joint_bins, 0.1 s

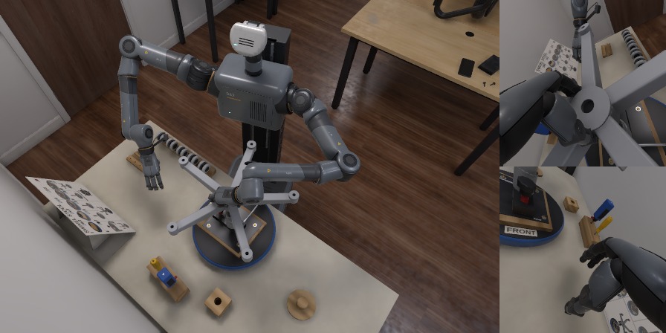R joints 108 112 -147 118 -68 14 146, 424 -318 203, 0 0 -100, 87 50 0, 77, tips 17 0 124, 28 93 125, 6 93 124, -17 94 121. L joints 58 60 -48 117 102 -68 -23, 492 47 334, -7 -1 -100, -5 100 -1, 67, tips 16 -6 124, 27 -83 125, 6 -94 124, -14 -43 57. Torso joints 612. Base. Camera 1021 330 1516, -50 -18 -84, -33 94 -1

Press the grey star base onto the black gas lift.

128 128 128 128 128 128 128 204 128 128 128 128 128 128 128 128 128 128 128 128 128 128 128 128 128 128 128 180 128 129 128 128 128 128 128 127 128 128 128 128 128 128 128 128
